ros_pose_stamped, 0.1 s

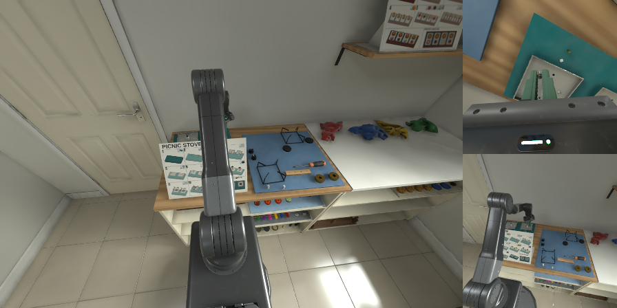R 720 -48 140, 0 -1 -100, -58 81 0, 7. Base. Head -6 46. Camera -87 -9 759, 69 -7 -72, -11 -99 0
pose: {position: {x: 0.7195, y: -0.0484, z: 0.1396}, orientation: {x: 0.306, y: -0.952, z: 0.002, w: 0.001}}
gripper: {position: 0.0074}
base: {forward: 0.0000, left: 0.0000, turn_left: 0.000}
head: {pan: -0.108, tilt: 0.802}

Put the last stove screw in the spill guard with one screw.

pose: {position: {x: 0.7284, y: 0.0061, z: 0.1398}, orientation: {x: 0.380, y: -0.925, z: 0.002, w: 0.001}}
gripper: {position: 0.0000}
base: {forward: -0.0001, left: -0.0001, turn_left: 0.000}
